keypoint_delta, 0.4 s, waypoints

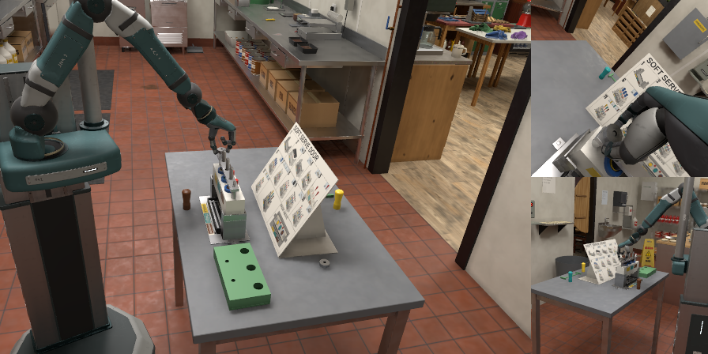R -96 660 1357, 1 100 1, 92 -2 39, 16, tips 15 23 124, 15 64 126, 6 43 73. Base. Camera 1714, 4 49 87, 100 -7 0

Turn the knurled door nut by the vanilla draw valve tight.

R500500500496499498504499502t487500500i512500500m500500500
